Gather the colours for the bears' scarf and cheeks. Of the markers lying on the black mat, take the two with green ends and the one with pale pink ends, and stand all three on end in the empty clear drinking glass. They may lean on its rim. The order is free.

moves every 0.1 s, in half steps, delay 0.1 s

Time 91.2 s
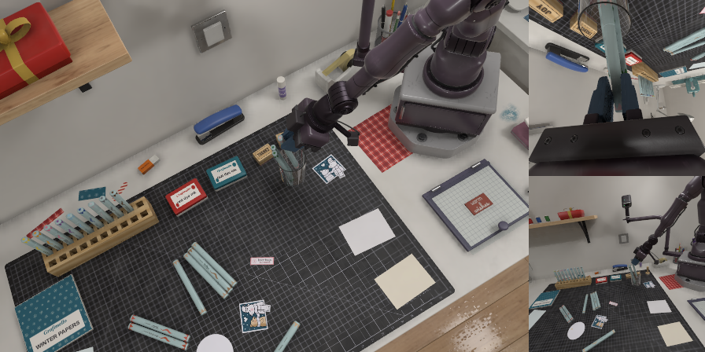C562 R488716379440580499504502400014e561616383

R500542500
R500532500
R500526500
R500520500
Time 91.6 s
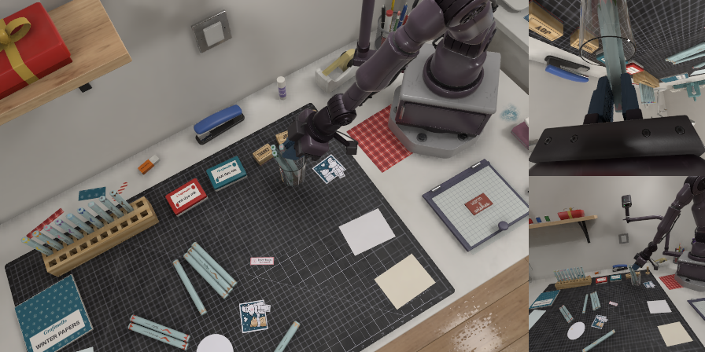C562 R488724379440580499504502400014e555620381

R500512500
hold
hold
hold
R500500500500500500510
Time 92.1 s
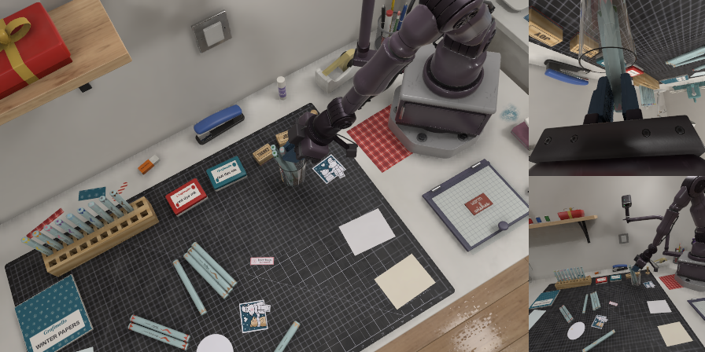C562 R488726379441580499504502400014e553621381

hold
hold
hold
R506492501
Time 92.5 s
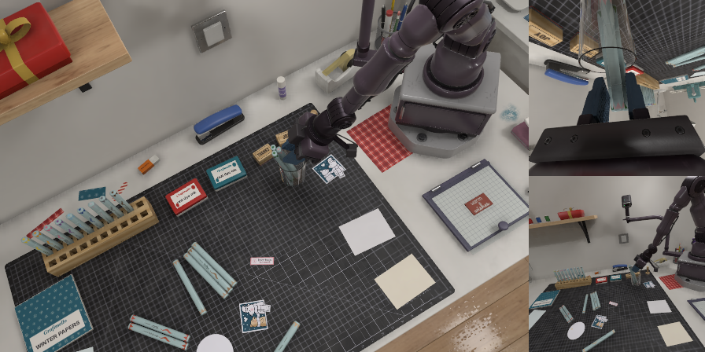C562 R488726379440580499504502400024e553621381

R516480502
R526462501500500502540
R538444502500500500540
R542436501500500500538
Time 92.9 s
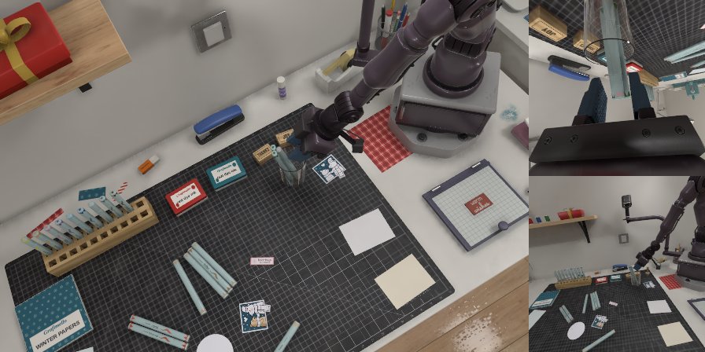C562 R493718380440580499504502400054e563616383

R540438501
R534444500
R526454499
R518468500
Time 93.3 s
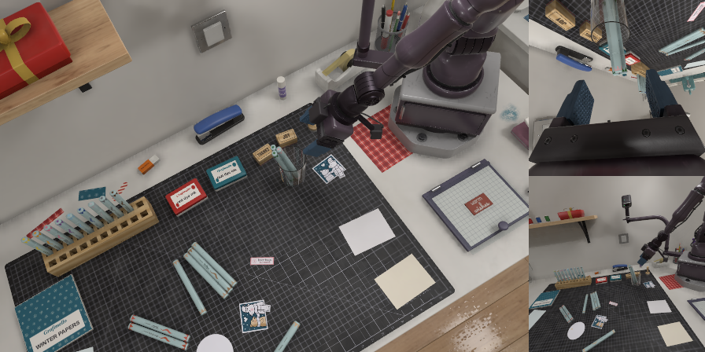C562 R501706380440580499504501400070e580611386

R508484501
R502496500
hold
hold
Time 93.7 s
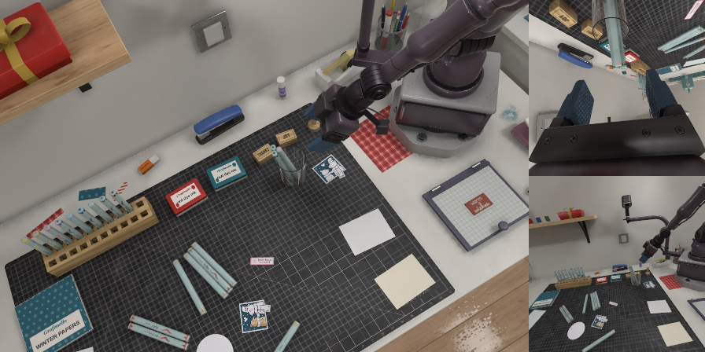C562 R502704380440580499504502400070e584611386

hold
hold
hold
hold
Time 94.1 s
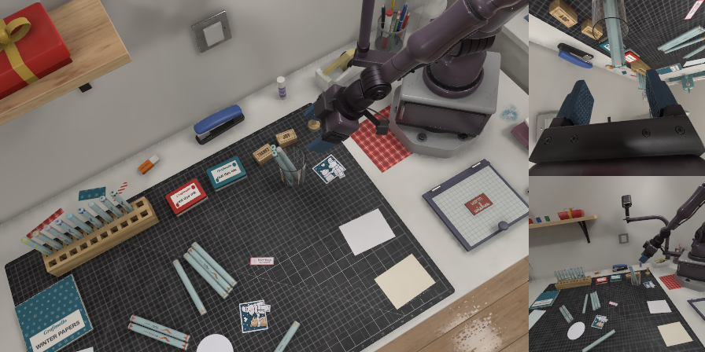C562 R502704380440580499504502400070e583611386

hold
hold
hold
hold
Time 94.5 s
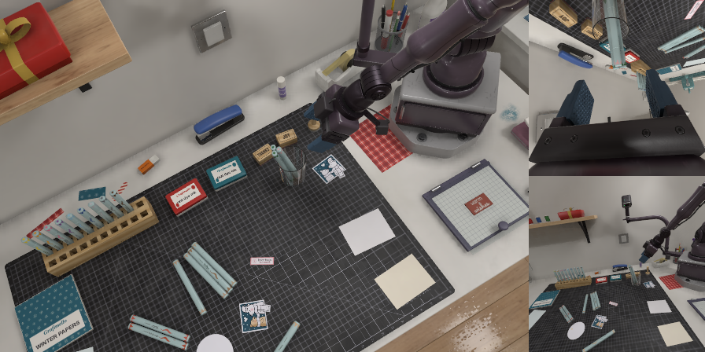C562 R502704380440580499504502400070e584611386

done
